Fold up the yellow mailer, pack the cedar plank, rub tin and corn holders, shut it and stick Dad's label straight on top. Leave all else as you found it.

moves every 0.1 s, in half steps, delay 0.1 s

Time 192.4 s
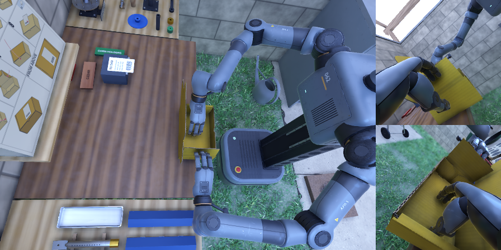C566 R541715345499600500499500400080t517498624i528595624m506595624r483595621e598656434 L543695296498567574500574433061t517492624i527416625m506414625r484414621e625667237

L498518551497496503500e509530516
L499524545483496502500e508506500
L498520532473496503500i500498501
L497514520466498502500i500499500
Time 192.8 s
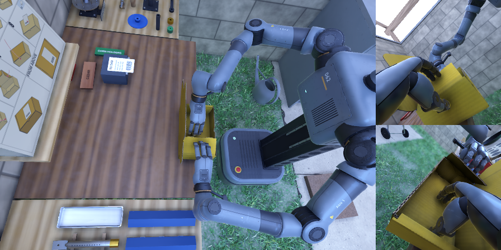C566 R541715345499600500499500400080t517498624i528595624m506595625r483595621e598656434 L543698306495571570499570429062t517493624i527414625m506414625r484414621e626669237

L495512515463498502500
Rt499507500m500501501 L497512514465498503500t500498500i500501500m500501500r500504500
L497510508477498502500t500494500i500503500m500502500r501505500
hold
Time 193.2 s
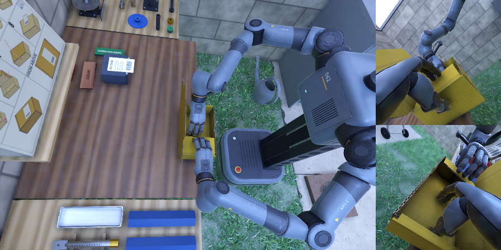C566 R541715345499600500499500400080t517498624i528595624m506595625r483595621e598656434 L543700308491586550499550414063t517493624i527414625m506414625r484415621e625664234

L496506501497500500500t500493500i500503500m500502500r500503500
L496506501499500499500
Lt500495500i500502500
L496504501t500497500i500501500
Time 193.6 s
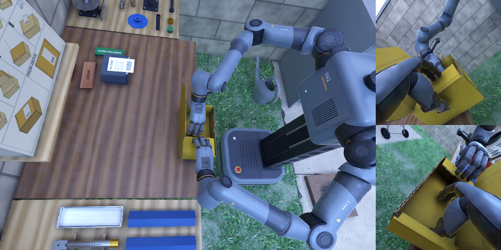C566 R541715345498600500499500400080t517498623i528595624m506595625r483595621e598656434 L543700308491587548499548412060t517492624i527415625m506415625r484419621e625663234

Rt499507501 Lt500496500
Rm500500501 L496512504487500498500t500494500i500502500
L496520507472500499500t500493500i500503500m500502500r500502500
L496522507467500500500t501493500m500502500
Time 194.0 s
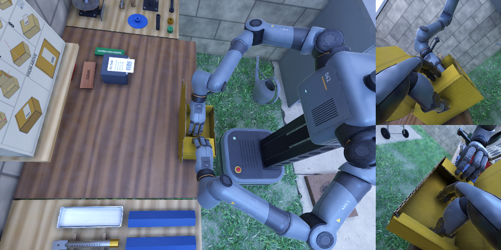C566 R541715345498600500499500400080t517498623i528595624m506595625r483595621e598656434 L543701308491590542499542409059t516491624i527416625m506416625r484419621e624661234

L496520504472500499500i500503500
L496518501476500498500
L496516501479500498500t501494500i500504500m500503500r500503500
L496516501480500499500t500494500i500504500m500504500e487484501
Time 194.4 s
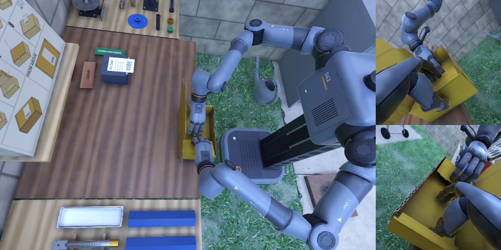C566 R541715345498600500499500400080t517498623i528595624m506595625r483595621e598656434 L543704308491597523499523403053t517488624i527418625m506417625r485421621e621657234

L496516498483500499500i500504500r500503500e489484500
Rt499507502 L496516498486500500500t500494500i500504500m500503500r500503500
Rm500499501 L496514498487500498500t500494500m500503500r500503500
L494512497489500500500i500503500m500503500r500503500
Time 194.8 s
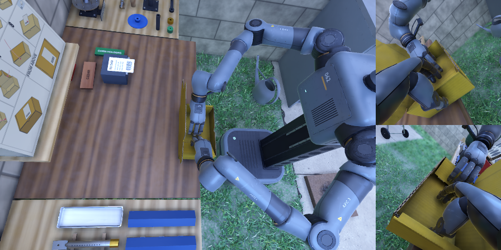C566 R541715345498600500499500400080t517499624i528595624m506595625r483595621e598656434 L543706307491599511499511401046t516484624i526422625m506421625r485425621e619654234

Rt499507501 L496514496489500500500t500494500i500504500m500503500r500503500
Rt499502500i500498501 L495512494490500498500t501494499i500504500m500503500r500503500
Rt500504500i500496501m500498500 L495512494492500500500t501494499i500504500m500503500r500503500
Rt500508501i500494501m500497500 L496512496492500500500i500505499m500504499r500503500
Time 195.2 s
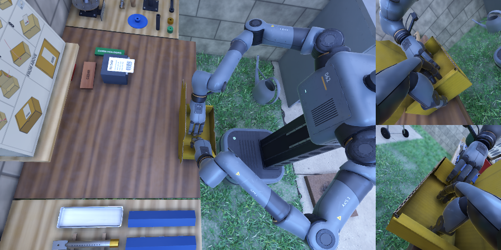C566 R541715345498600500499500400080t517499624i528594625m506595625r483595621e598656434 L543707306491600504499504400039t517480624i526424625m506424625r485428621e618653234

Rt500510501i500494501 Lt500495499i500505499
Rt500510501i500497500 L494506497t500494499i500505499m500504499r500502500
Rt500508501 L495504494t500493499i500505500
L496500496t500493499i500506500m500503500r500502500
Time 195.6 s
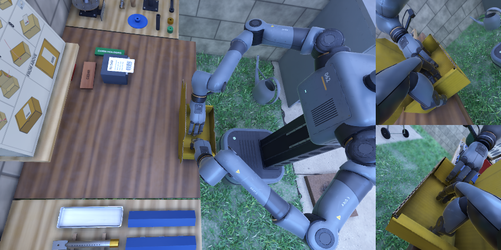C566 R541715345499600500499500400078t517498624i528591625m506595624r483595621e598656434 L543708306491600501499501400034t517477623i526427624m506428624r485431621e617653234

Rt500507501i500499500 L496500496t500492499i500506499m500503500
Rt500506500m500498500 L496498496501500499500t500491499i500507499m500504500r500502500
Rt500505500 L496498496503500500500t500490498i500508498m500505499r500503500
Rt500504500i500501500 L494498497t500490498i500508499m500505499
